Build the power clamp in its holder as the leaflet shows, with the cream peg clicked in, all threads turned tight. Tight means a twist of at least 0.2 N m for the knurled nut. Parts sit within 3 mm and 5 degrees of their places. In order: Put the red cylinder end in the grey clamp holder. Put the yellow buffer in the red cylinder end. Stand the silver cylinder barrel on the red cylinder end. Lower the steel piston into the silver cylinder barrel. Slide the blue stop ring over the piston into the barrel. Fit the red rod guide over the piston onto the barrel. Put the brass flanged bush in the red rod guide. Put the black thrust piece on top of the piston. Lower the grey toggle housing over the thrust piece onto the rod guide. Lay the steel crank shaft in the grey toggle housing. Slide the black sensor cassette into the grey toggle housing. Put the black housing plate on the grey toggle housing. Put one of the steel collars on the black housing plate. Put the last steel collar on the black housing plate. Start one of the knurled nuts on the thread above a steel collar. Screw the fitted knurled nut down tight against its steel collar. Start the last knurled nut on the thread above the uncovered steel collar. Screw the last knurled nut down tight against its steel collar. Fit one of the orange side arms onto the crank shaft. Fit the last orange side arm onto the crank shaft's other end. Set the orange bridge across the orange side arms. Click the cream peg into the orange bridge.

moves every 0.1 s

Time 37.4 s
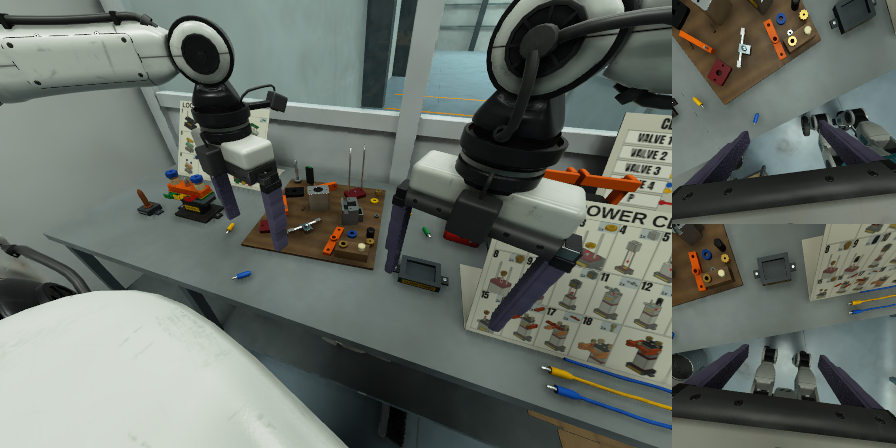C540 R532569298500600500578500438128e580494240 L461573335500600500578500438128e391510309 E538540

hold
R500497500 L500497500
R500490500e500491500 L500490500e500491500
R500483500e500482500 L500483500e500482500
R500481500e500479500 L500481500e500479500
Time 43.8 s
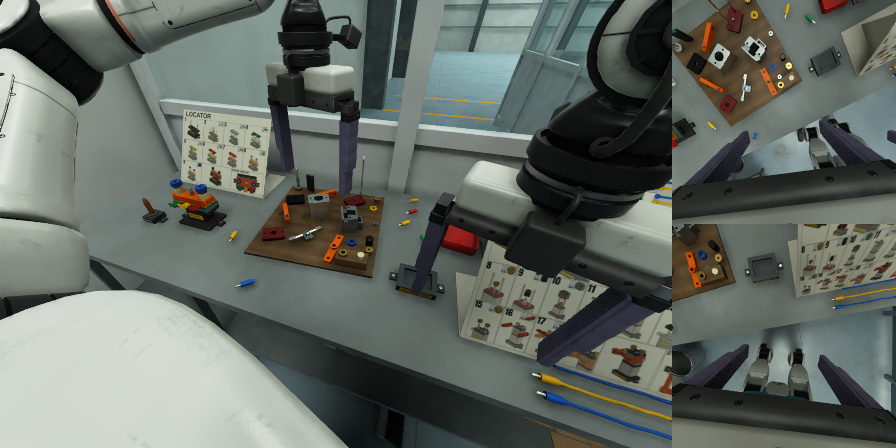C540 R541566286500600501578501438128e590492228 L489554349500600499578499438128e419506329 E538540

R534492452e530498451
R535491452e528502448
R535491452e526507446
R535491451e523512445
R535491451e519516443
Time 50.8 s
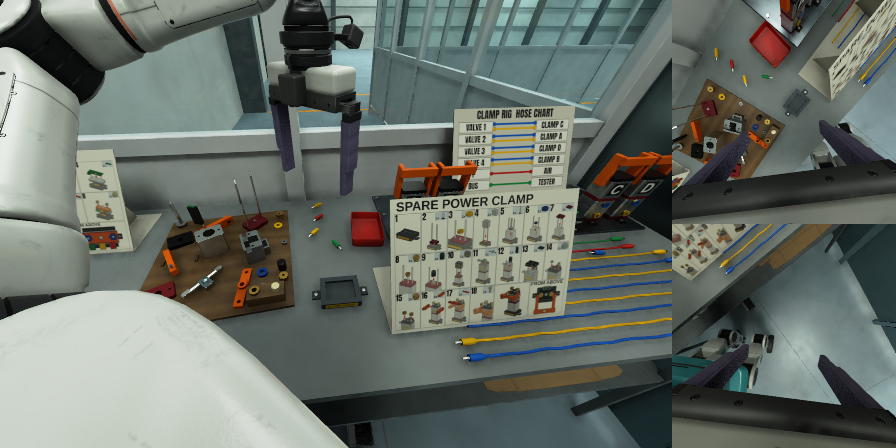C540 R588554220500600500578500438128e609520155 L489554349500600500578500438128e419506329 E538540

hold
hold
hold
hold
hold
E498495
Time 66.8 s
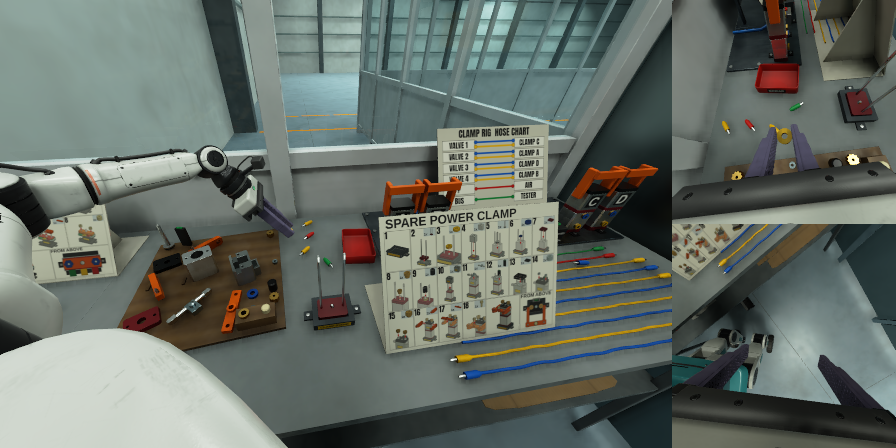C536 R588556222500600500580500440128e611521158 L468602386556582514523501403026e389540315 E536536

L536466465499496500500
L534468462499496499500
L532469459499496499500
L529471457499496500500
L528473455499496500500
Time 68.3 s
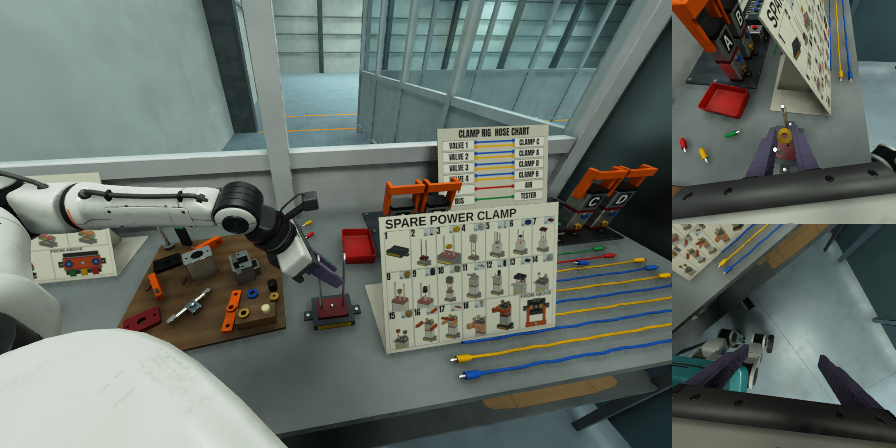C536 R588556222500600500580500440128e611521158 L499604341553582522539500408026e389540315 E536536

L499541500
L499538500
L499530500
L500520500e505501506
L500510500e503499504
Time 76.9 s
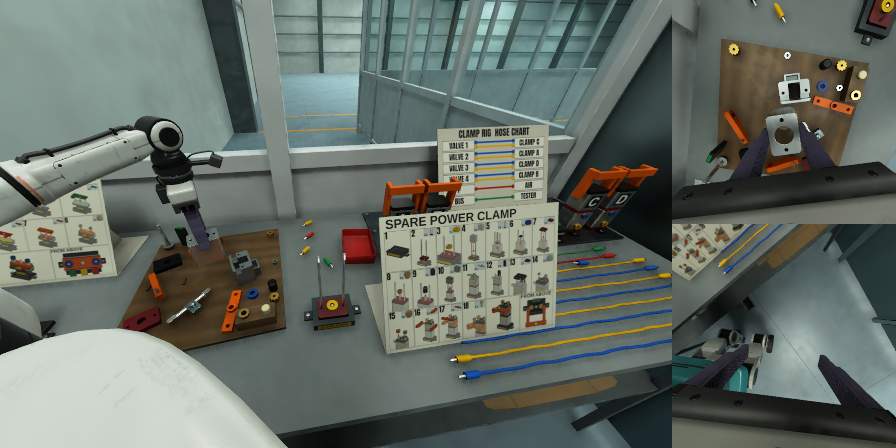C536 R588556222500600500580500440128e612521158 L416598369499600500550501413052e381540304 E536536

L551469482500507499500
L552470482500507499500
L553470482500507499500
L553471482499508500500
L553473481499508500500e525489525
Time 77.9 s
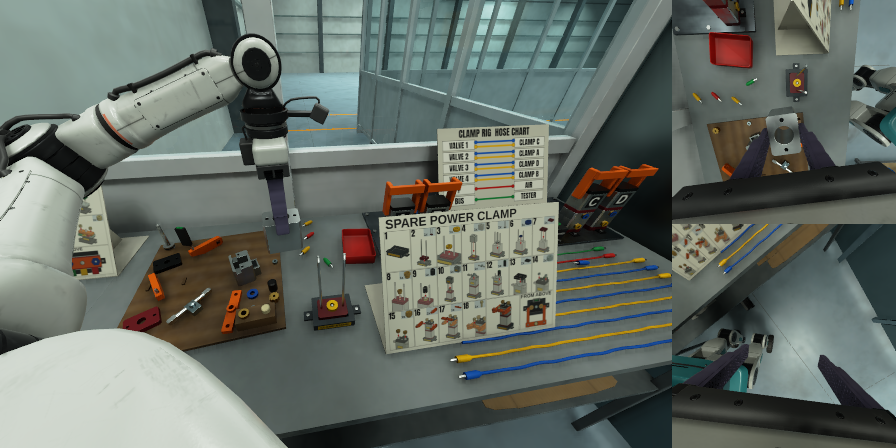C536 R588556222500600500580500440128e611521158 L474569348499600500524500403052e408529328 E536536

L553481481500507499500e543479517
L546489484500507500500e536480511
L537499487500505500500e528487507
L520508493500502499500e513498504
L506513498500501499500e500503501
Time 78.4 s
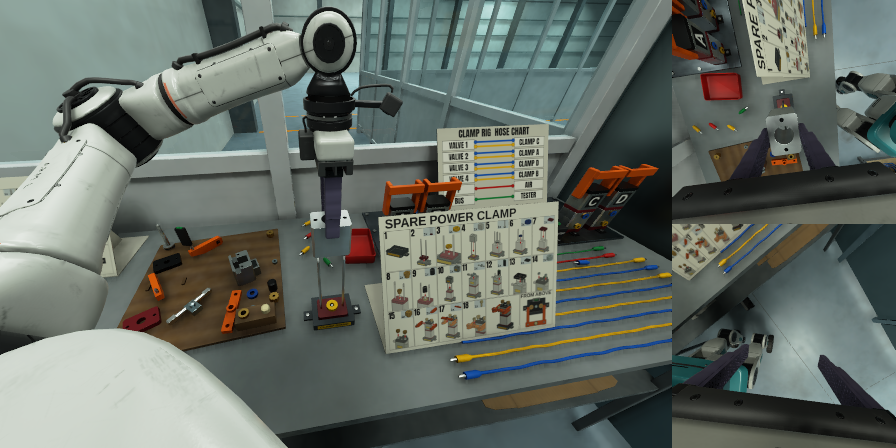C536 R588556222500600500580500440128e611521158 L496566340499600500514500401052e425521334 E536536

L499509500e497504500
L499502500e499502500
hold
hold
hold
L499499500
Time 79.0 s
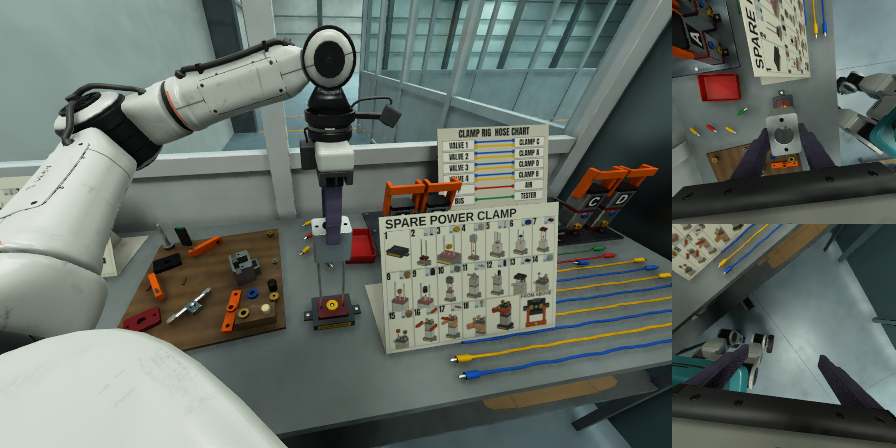C536 R588555222500600500580500440128e611521158 L496569340500600500513500401052e424522334 E536536

L499500500
L500502500
L500504500
L500504500
L500504500
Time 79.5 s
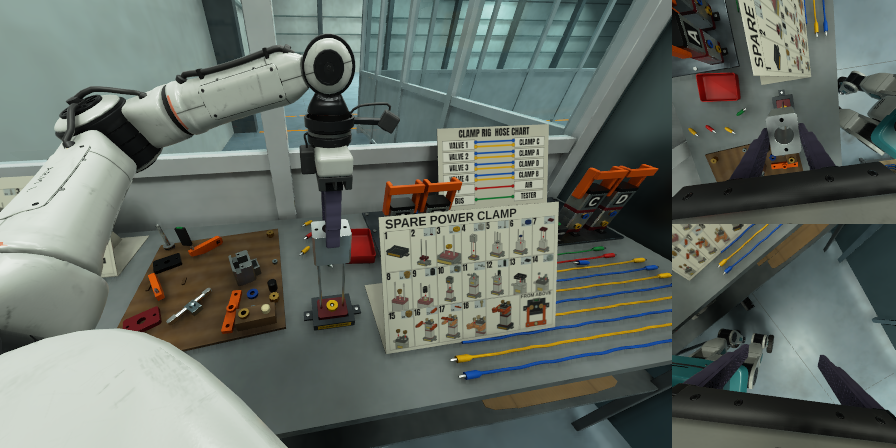C536 R588556222500600500580500440128e611521158 L496571341500600500513500401052e424523334 E536536

L500504500
L500503500
hold
hold
hold
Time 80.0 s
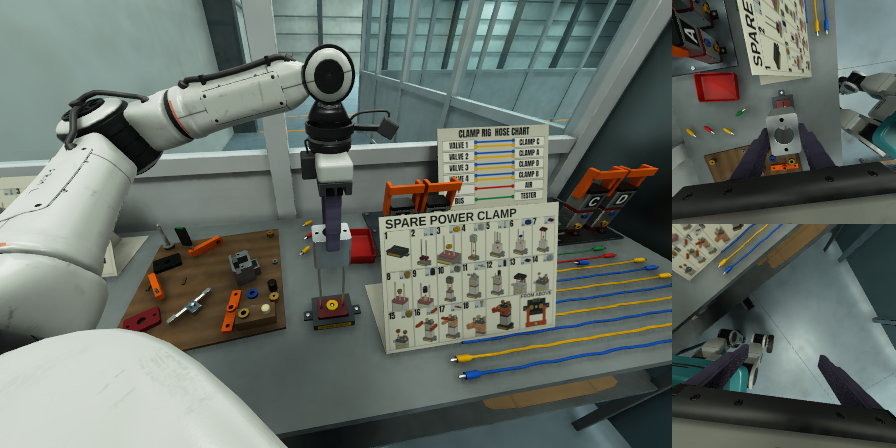C536 R588556222500600500580500440128e611521158 L496573341500600500513500401052e424524334 E536536

L500507499500500499500
L500516499
L500525500
L500529500
L500532499
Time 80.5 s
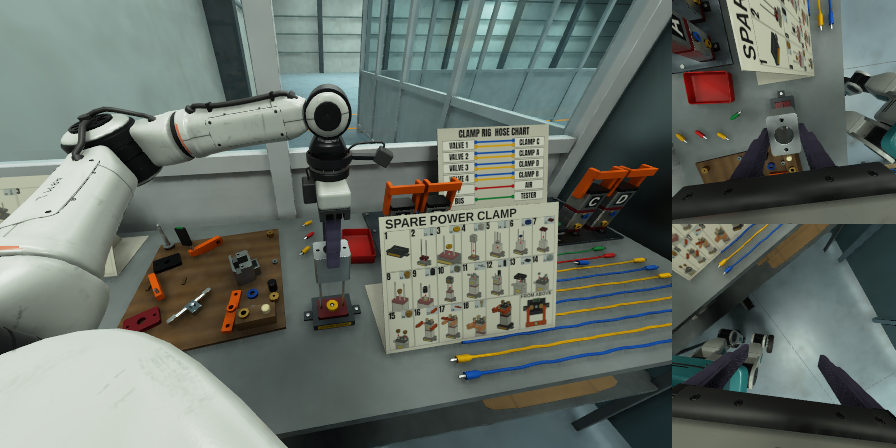C536 R588556222500600500580500440128e611521158 L496586341501600500513500401052e422528335 E536536

L500532499e496508500
L500532500
L500531500
L500532499
L500530499
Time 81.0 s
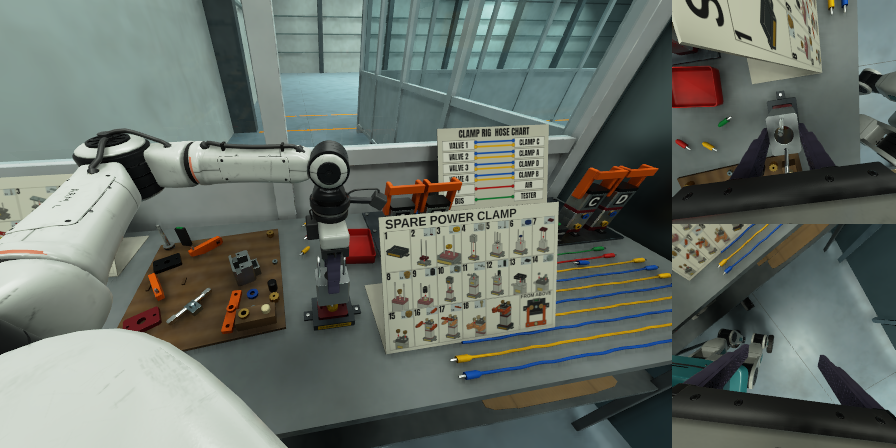C536 R588556222500600500580500440128e611521158 L496605340500600500513500401052e421534335 E536536

L500526500
L500521500
L500515500
L500509499
hold
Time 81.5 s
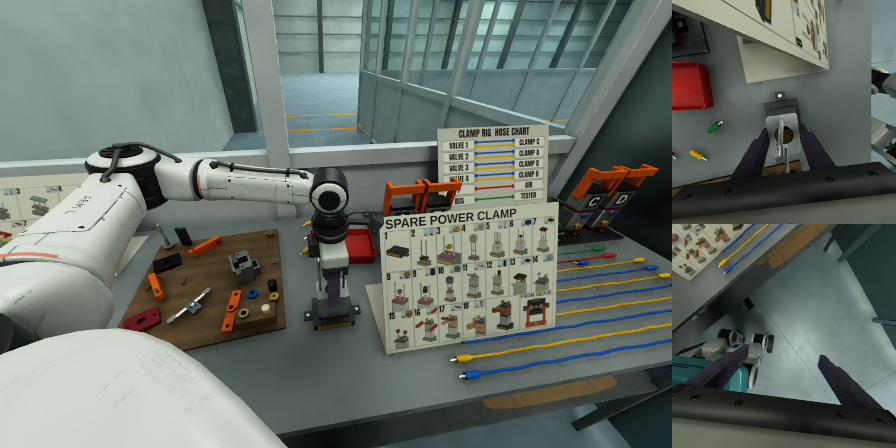C536 R588556222500600500580500440128e611521158 L496614340500600500513500401052e421539335 E536536

hold
hold
L500501500500500500510
L500501500500500500509
hold
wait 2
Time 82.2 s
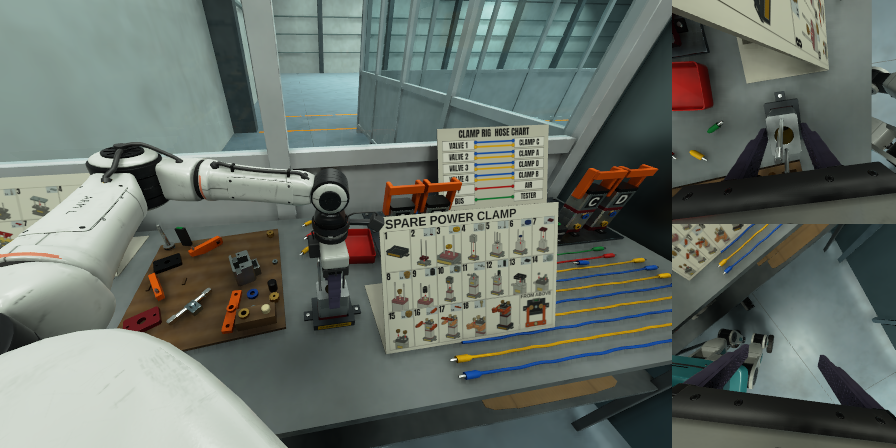C536 R588556222500600500580500440128e611521158 L496614340500600500513500401061e422539336 E536536

hold
L500495500
L500486500
L500472500e498487499
L500457500
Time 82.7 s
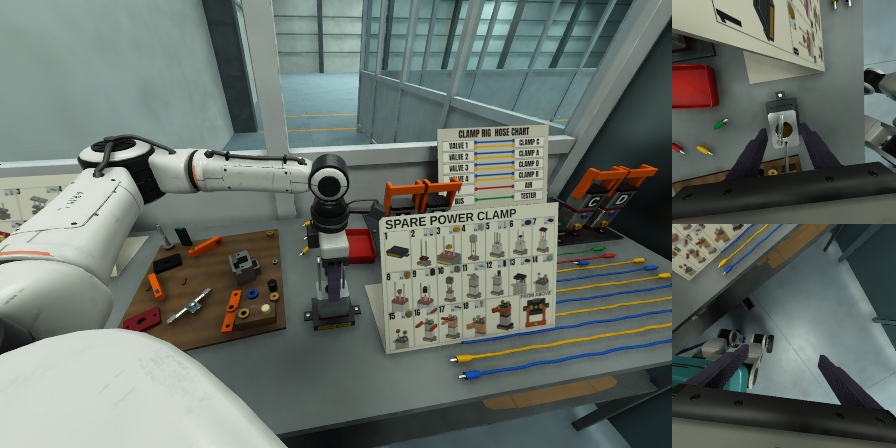C536 R588556222500600500580500440128e611521158 L496606340501600500513500401061e421536335 E536536

L500446500
L500442500
L493446503499501501500
L481453508499503501500
L466469514500506502464e479492490
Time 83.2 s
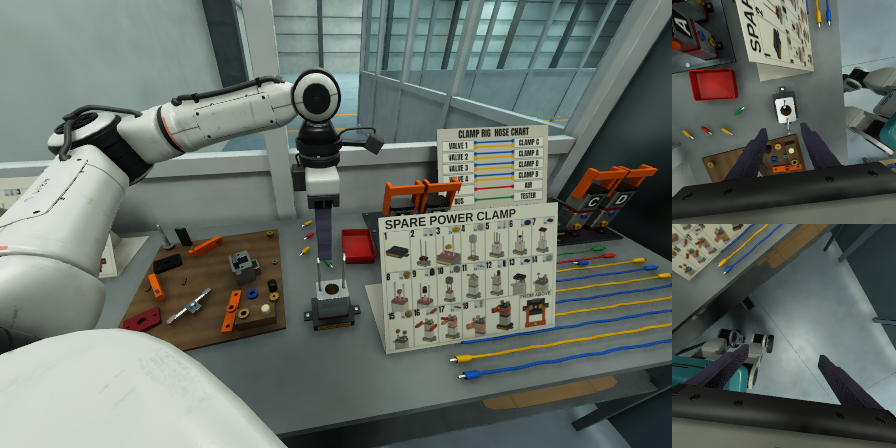C536 R588556222500600500580500440128e611521158 L491577343500600500510500400061e419528334 E536536

L454490520500508503500e468501486
L447504523500510503500
L445508524500510503500
L445508523500510503500
L445508523500510503500
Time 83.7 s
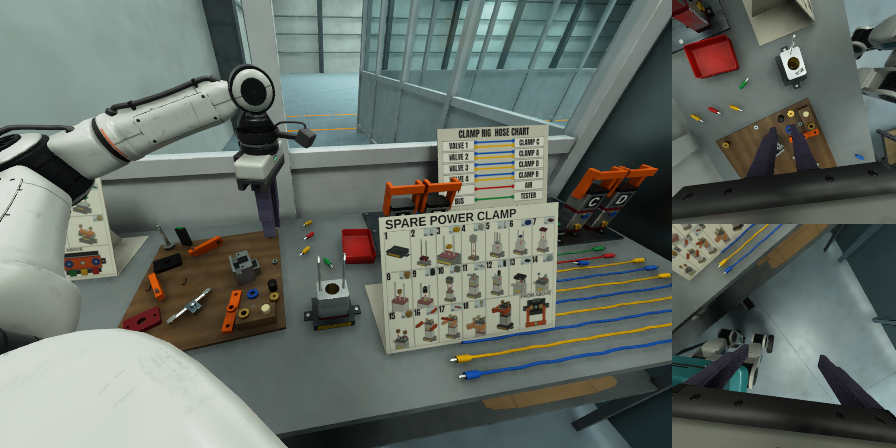C536 R588556222500600500580500440128e611521158 L461579356496600500491499400025e401532325 E536536

L445509524501510503500
L446509524501510503500
L446509524501510503500
L446509524501510503500
L446510524502510503500
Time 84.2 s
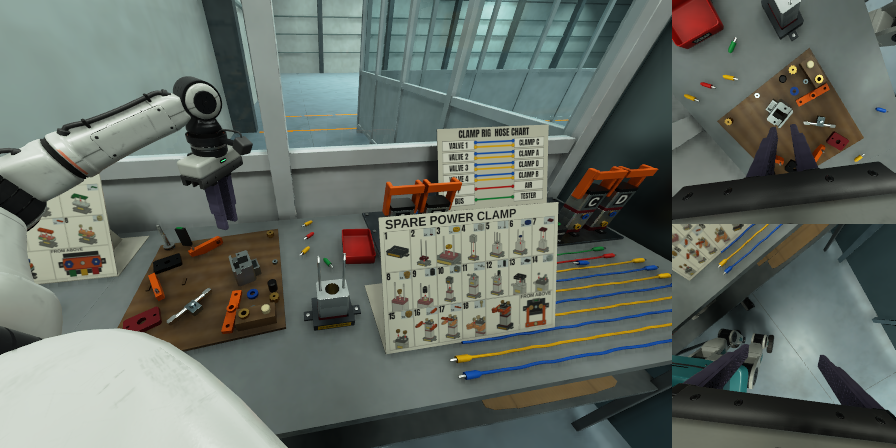C536 R588556222500600500580500440128e611521158 L431584369492600502472499404025e389537315 E536536

L446510524502510503500
L446510525502510503500
L446511525502510503500
L446512525502510503500
L446512525502510503500
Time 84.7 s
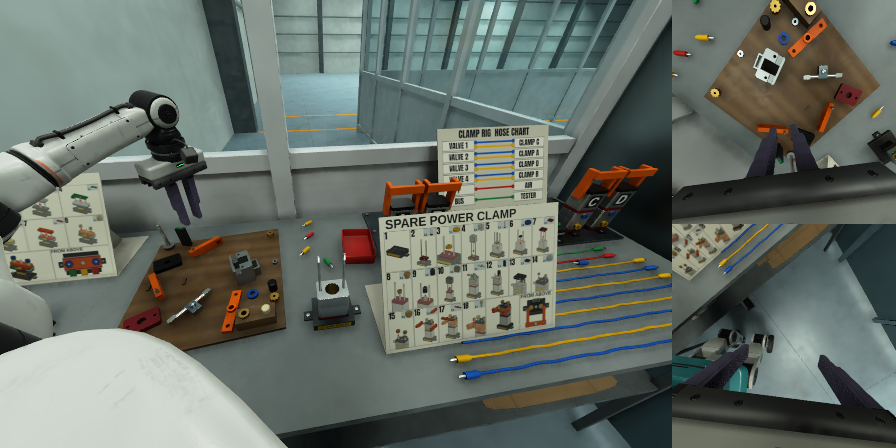C536 R588556222500600500580500440128e611521158 L401590382488599505454499411025e385539310 E536536

L447512525503510503500
L447512525503510503500
L447512525503510503500
L448512526502511503500
L452512524502510503500
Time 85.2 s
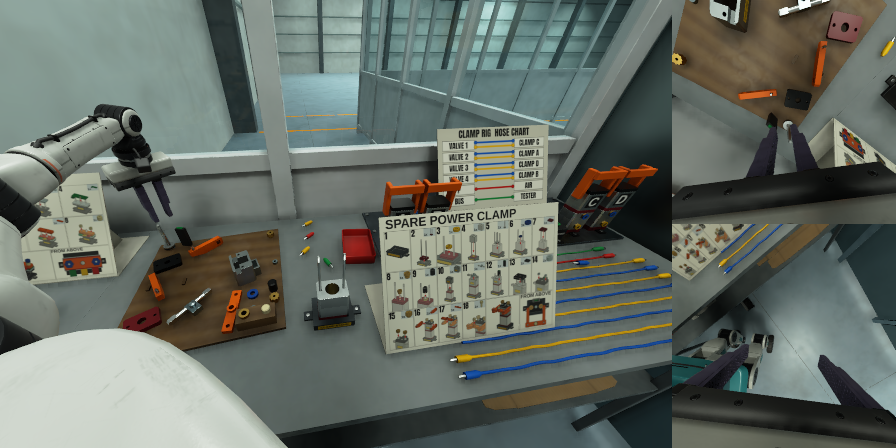C536 R588556222500600500580500440128e611521158 L371597395486599510438499422025e388539313 E536536

L459513522503508503500
Re500500501 L471514516503505502500e517496517
L486514509502503502500
L495509506
L499505502
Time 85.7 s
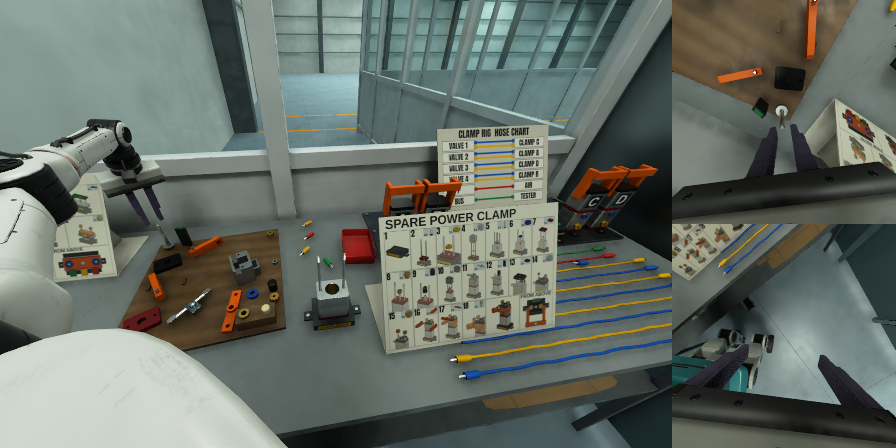C536 R588556222500600500580500440128e612521158 L361604401485598513433500426025e395538320 E536536

L500501502
L500500501
hold
L500503501
L500508502
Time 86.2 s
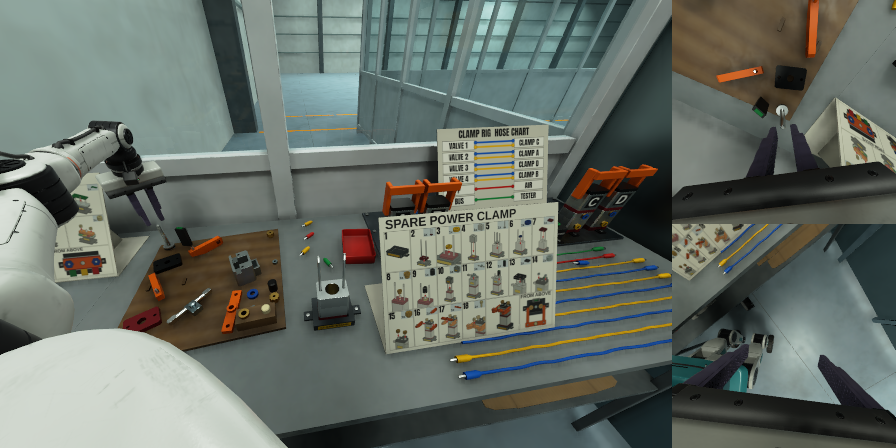C536 R588556222500600500580500440128e612521159 L361605401485598514433500426025e395538321 E536536

L501512502
L501515502
L500515500
L500513500
L500508500
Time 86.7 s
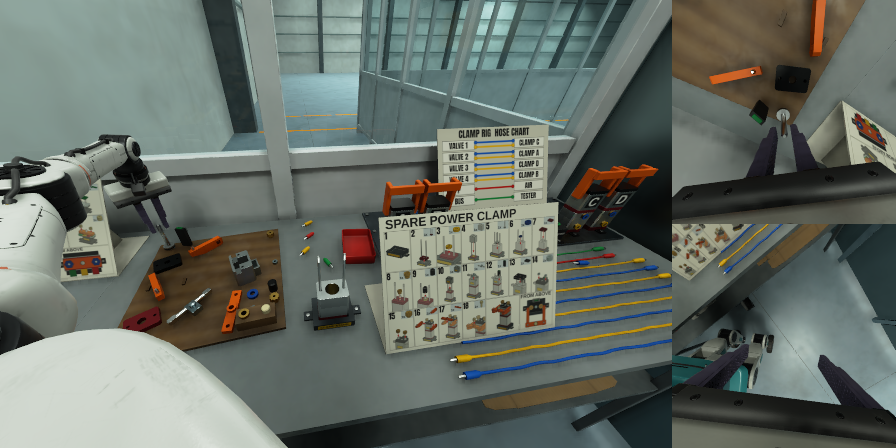C536 R588556222500600500580500440128e612521158 L361612402484598514433500426025e397541322 E536536

L500503500
hold
hold
L500500500500500500475
hold
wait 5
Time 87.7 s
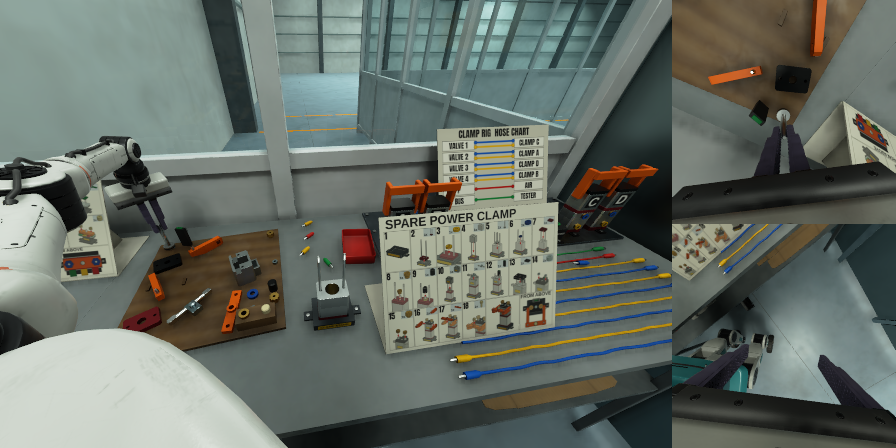C536 R588556222500600500580500440128e612521158 L361613402485598514433500426011e396541322 E536536

hold
hold
hold
L500490500
L500478500
L500462500
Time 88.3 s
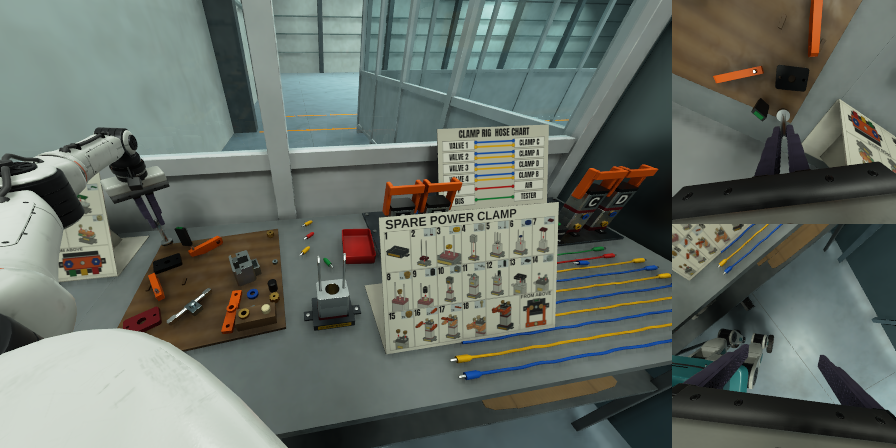C536 R588556222500600500580500440128e612521158 L361606401485598514433500426011e396539321 E536536

L503451499
L515451494500497500500
L527457488500494500500
L538467483500493500500
L547477479500492499500
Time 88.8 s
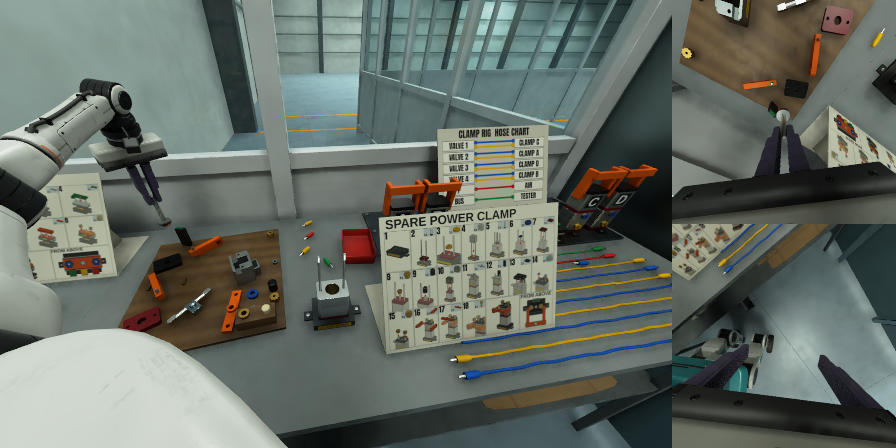C536 R588556222500600500580500440128e612521159 L374583396483598513439500421011e390536315 E536536

L552482477500490499500
L553483477499490499500
L554483476499490499500
L554483477499491499500
L540487482499493500500
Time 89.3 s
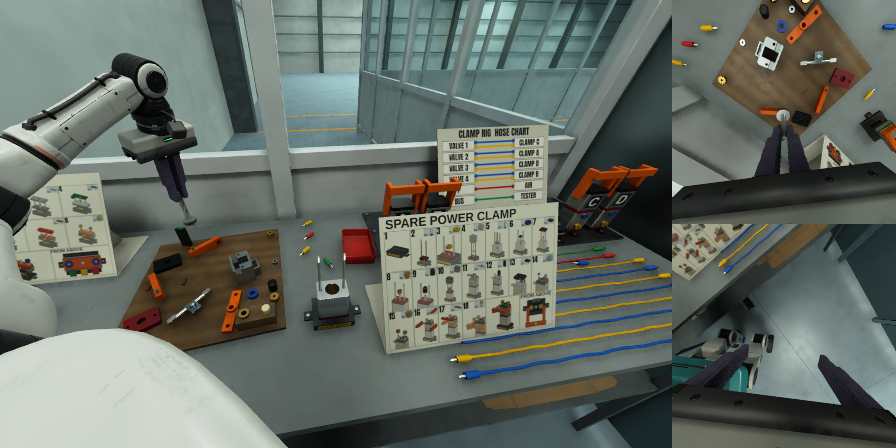C536 R588556222500600500580500440128e612521159 L402574383481598511454501411011e387537312 E536536

L524493489499496500500
L516496493499497499500
L515496494499497499500
L515496494
L514496494500498500500e502497502
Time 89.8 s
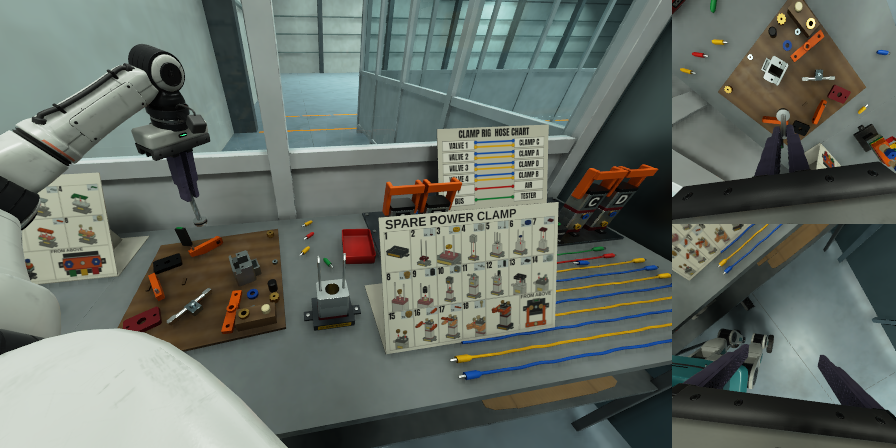C536 R588556222500600500580500440128e611521158 L411572379481598509459500409011e389536314 E536536

Re500499498 L513496494500497500500e500491500
Re499499499 L513495494e501489500
L527490488500495499500e504483501
L545485480500491500500e509473505
L556481474500489500500
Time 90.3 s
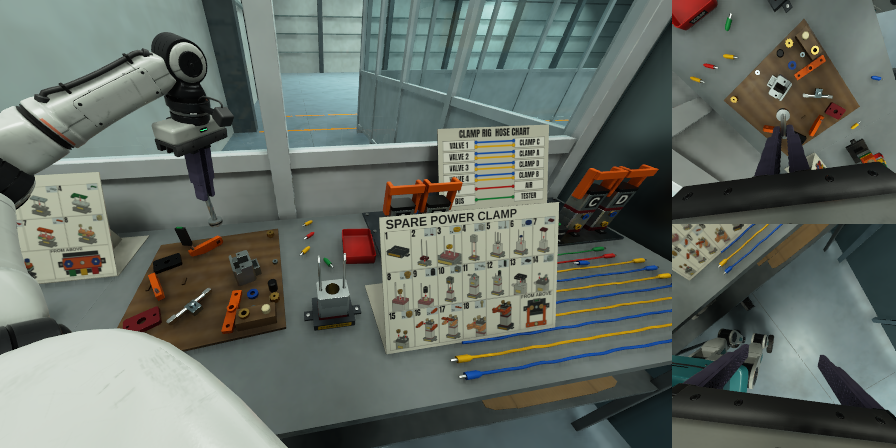C536 R588555222500600500580500440128e611521158 L426567372480598507469500405011e391529315 E536536

L555482474500490500500
L554486476499490499500
L554487477499490499500e526471512
L555487476500490499500e529469510
L555487475500490500500e532470509
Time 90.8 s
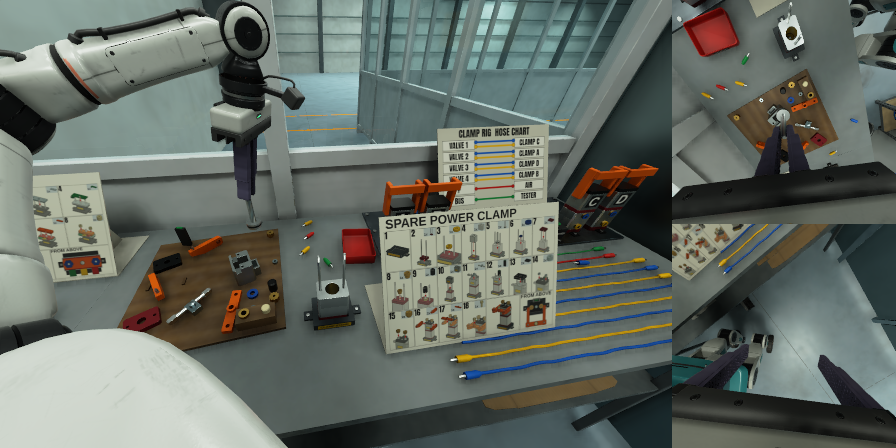C536 R588556222500600500580500440128e611521158 L455559359479598503488501401011e404513321 E536536

L555488476500490499500e536469508
L556489476499490499500e539469505
L556488476499490499500e542473504
L556489476500490499500e544477503
L552497478500491499500e541484503
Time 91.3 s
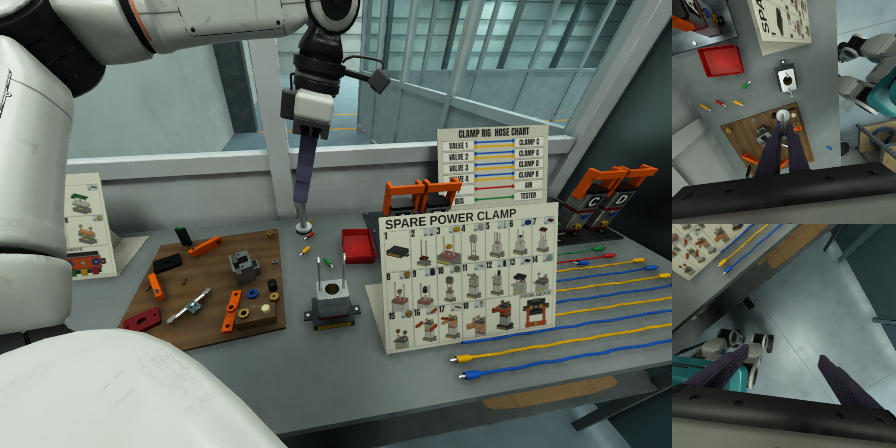C536 R588556222500600500580500440128e611521158 L485553345479598499507500400011e426497324 E536536

L546509481500493499500e536491503
L532524487499495499500e523503507
L515536494e508514511
L504543499e500517511
L501543500500500499500
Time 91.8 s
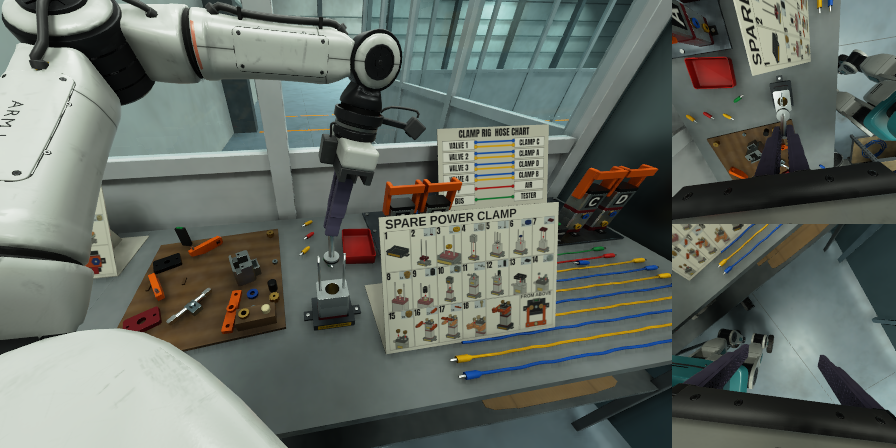C536 R588556222500600500580500440128e611521158 L496571341479598497513500401011e436499327 E536536

L501541500
L501539500
L500532500
L500522500
L500512500
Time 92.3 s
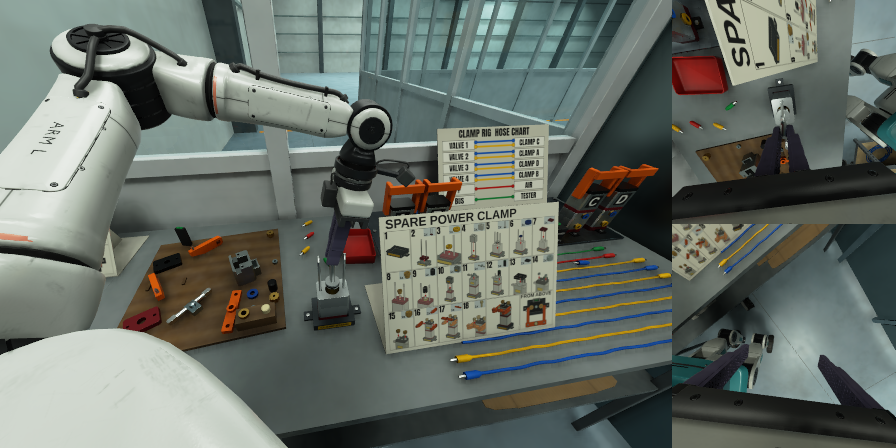C536 R588556222500600500580500440128e611521158 L496588341480598497513500401011e437506331 E536536

L500504499
hold
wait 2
L500500500
L500503500
L500505500
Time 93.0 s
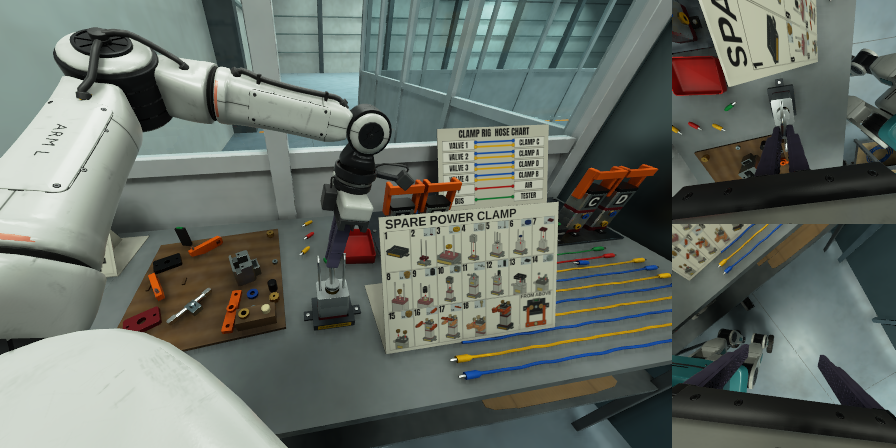C536 R588556222500600500580500440128e611521158 L496589341480598497513500401011e437507332 E536536

L500505500
L500505500
L500505500
L500505500
L500504500
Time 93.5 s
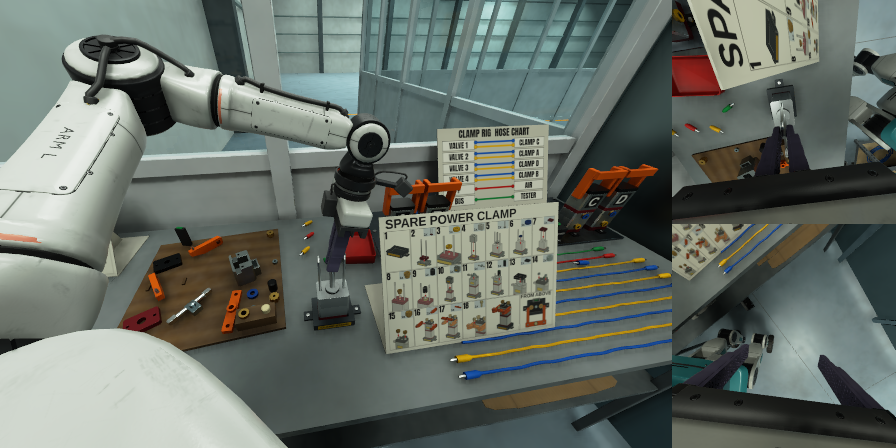C536 R588556222500600500580500440128e611521158 L496592341480598497513500401011e437509333 E536536

L500502500
hold
hold
L500509500
L500519500e503514506
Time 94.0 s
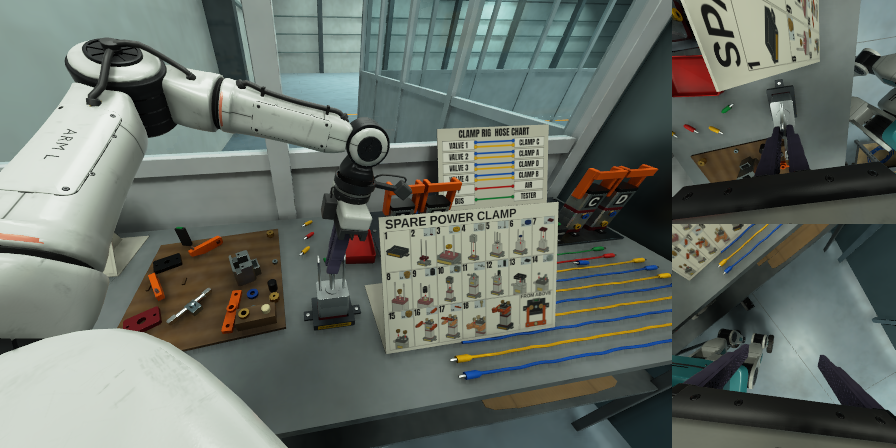C536 R588556222500600500580500440128e611521158 L496594341480598497513500401011e438510333 E536536

L500524500500500501500e502520508
L500524500e503516506
L500519500e503509503
L500512500
L500505500
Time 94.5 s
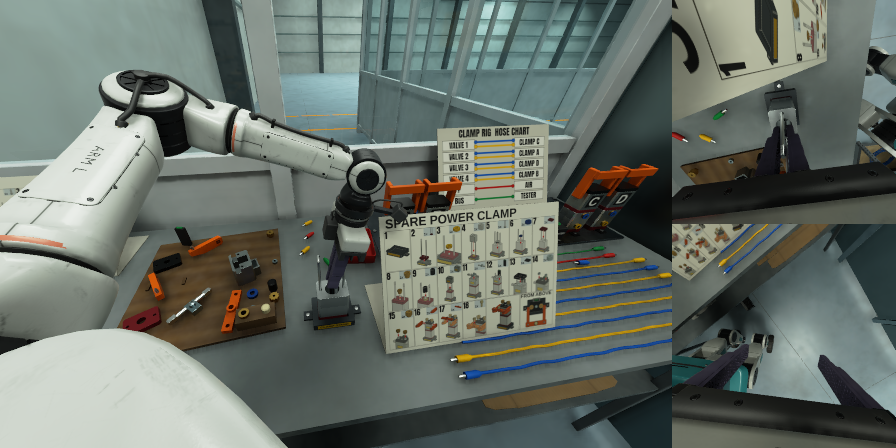C536 R588555222500600500580500440128e611521158 L496606341479598497514500401011e439517336 E536536

hold
L500501500
hold
L500500500
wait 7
L500500500500500500510
L500500500500500500509
hold
hold
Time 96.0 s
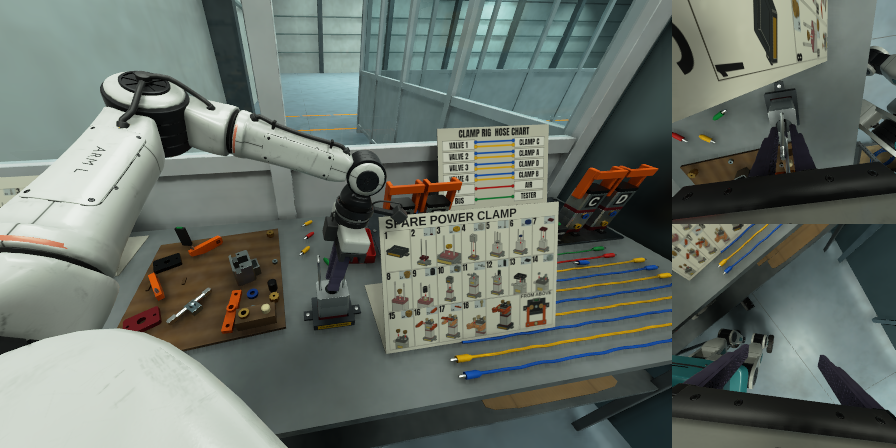C536 R588555222500600500580500440128e611521158 L496606341479598497513500401021e439517336 E536536

hold
L500494500
L500485500
L500470500
L500454500
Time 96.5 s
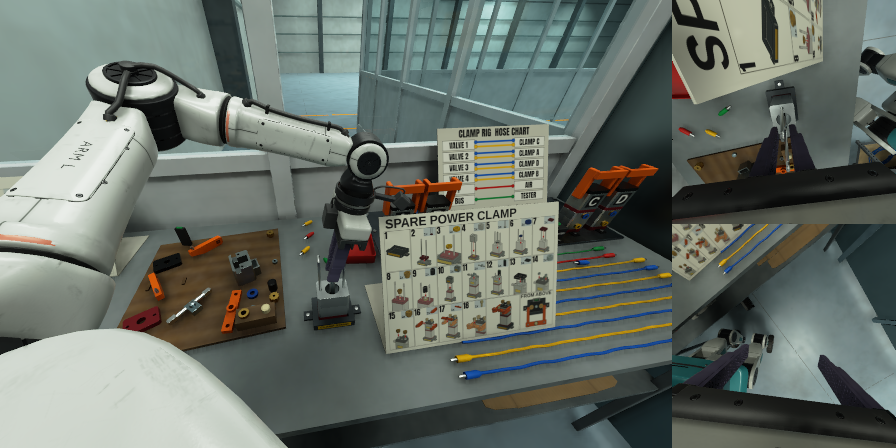C536 R588555222500600500580500440128e611521158 L496596341479598497513500401020e438514335 E536536

L499444500e494479491
L498441500499500500522e495477489
L486459503500500499500e482487491
L466488508501500497500e461505493
L454514511500500495500e447520493
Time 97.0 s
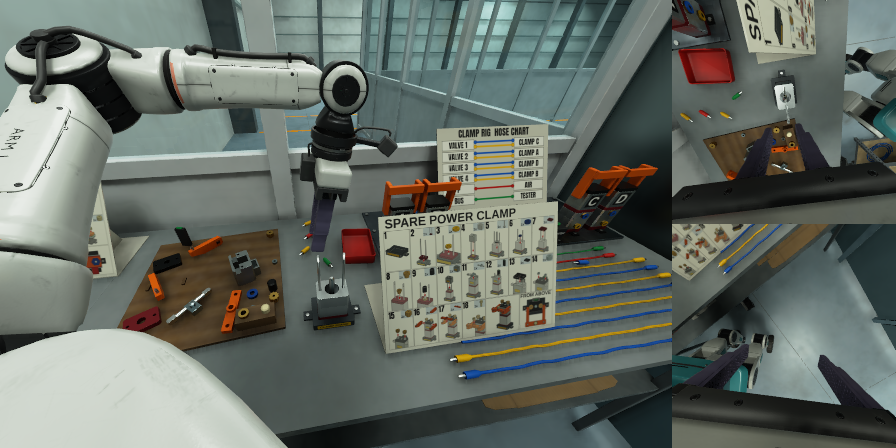C536 R588556222500600500580500440128e611521158 L486577343483599498513500401042e427508330 E536536

L452529512500500495500
L455536511501500496500
L457541509501500496500
L459543509500500496500
L460544509500499496500
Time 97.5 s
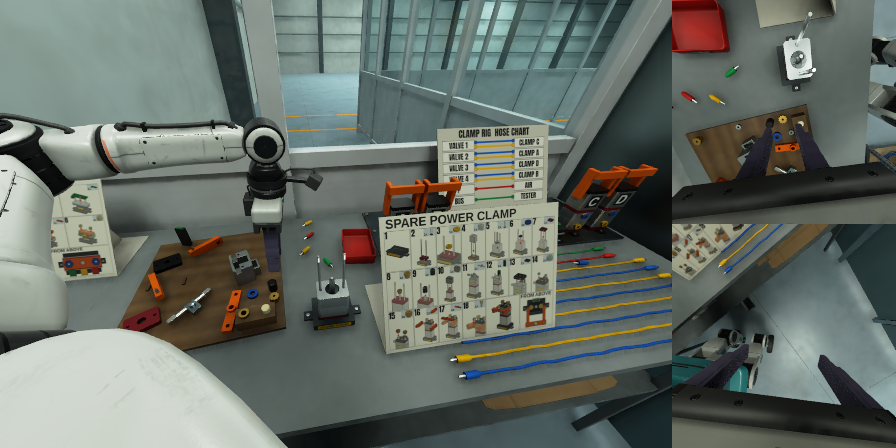C536 R588556222500600500580500440128e611521158 L462598349493600498514499401042e399527323 E536536

L462545509501499496500
L463545509501500496500
L467543508501500497500
L472539507501500497500
L481531505501500498500
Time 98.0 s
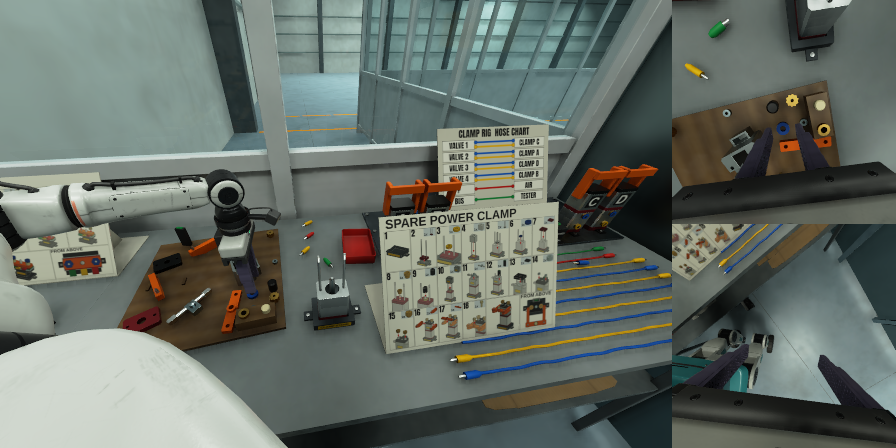C536 R588556222500600500580500440128e611521158 L444622353500600499514499401042e385542310 E536536

L491522502
L498512500
L500505500
hold
hold
L500500500
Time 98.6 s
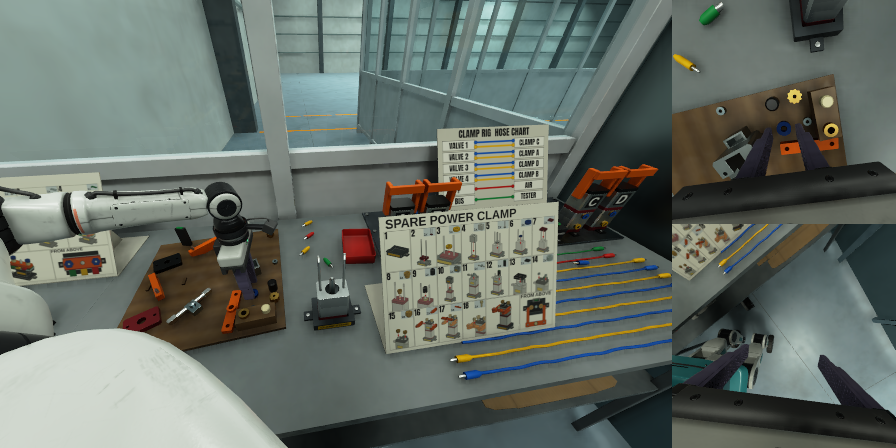C536 R588556222500600500580500440128e611521158 L443627354500600500514500401042e385543309 E536536

L500505500501500500500
L500510500
L500512500
L500510500
L500506500
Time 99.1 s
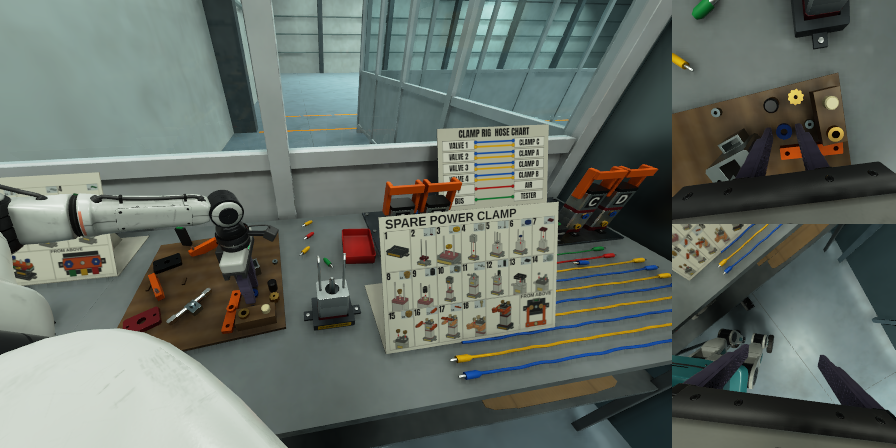C536 R588556222500600500580500440128e611521158 L443631354500600500514500401042e385542310 E536536

hold
hold
L500499500500500500460
L500499500500500500460
L500500500500500500460
